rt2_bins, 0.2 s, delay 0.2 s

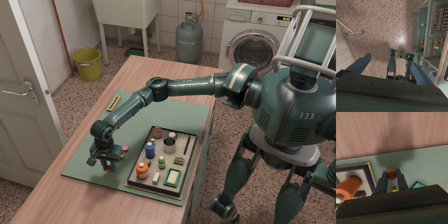R 533 -491 71, 1 0 -100, 43 -90 1, 24. L 363 206 278, 0 0 -100, 0 -100 0, 110. Base. Camera 960 125 1024, -59 -44 -68, -60 80 -1

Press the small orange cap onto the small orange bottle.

0 111 156 143 128 128 133 213 128 128 128 128 128 128 0 128 128 128
